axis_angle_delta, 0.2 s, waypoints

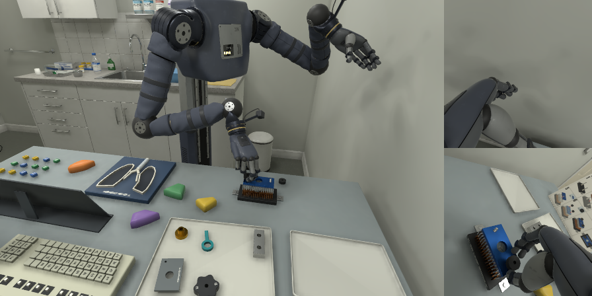R 364 -192 86, 0 -1 -100, 91 -41 0, 29, tips 15 25 124, 24 69 125, 7 68 125, -10 41 62, -21 39 56. L 530 182 421, 60 -45 -66, -50 -86 13, 96, tips 15 12 123, 21 -106 124, 4 -106 125, -13 -107 122, -28 -104 102. Base. Camera 758 -741 535, -60 65 -46, 73 68 0

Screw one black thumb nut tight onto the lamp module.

right position: 0.1 0.1 0.0; rotation: 0.02 0.01 1.00 27.5; thumb: 0.0 0.0 0.0; middle: 0.0 0.1 0.0; ring: 0.0 0.0 0.2; little: 0.0 0.0 0.2
left position: 0.1 0.1 0.0; rotation: -0.19 0.76 0.63 0.1
base: 0.0 0.0 0.0
